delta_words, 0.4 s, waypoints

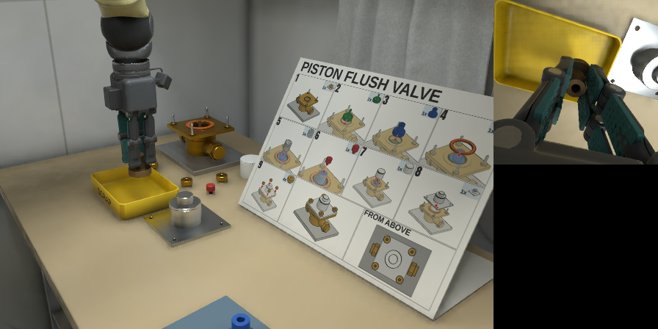R -202 334 865, -1 100 0, 57 0 -82, 18. Camera 437, 0 38 92, 100 0 0

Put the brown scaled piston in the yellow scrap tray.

R left 1 down 4 near 1 tipaway 0 close 9
